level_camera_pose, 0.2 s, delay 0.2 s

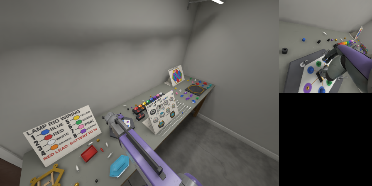R -207 767 595, 0 100 0, 31 0 95, 27, tips 15 26 122, 24 68 122, 7 68 123, -9 31 78, -18 32 70. Base. Camera 1703, 0 57 82, 100 0 0
R448692399500600500531500595027t500500500i500500500m500500500r500500500l500500500 B500500500

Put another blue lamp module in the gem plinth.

R436692414500600500535500594027i500499500r500500499l501500500
